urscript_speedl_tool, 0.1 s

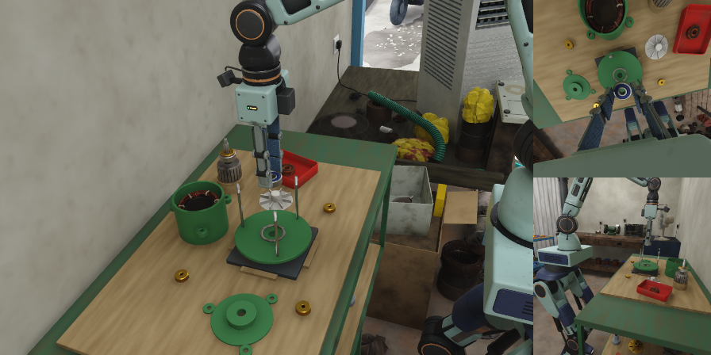R -27 478 712, 1 100 1, 38 -1 93, 38. Base. Camera 683, -4 57 82, 100 7 0

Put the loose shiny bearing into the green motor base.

speedl(in_tool([0.006, -0.014, 0.202, 0.00, 0.00, 0.00]), a=5)
rq_move(205)
set_base([0.000, 0.000, 0.00])
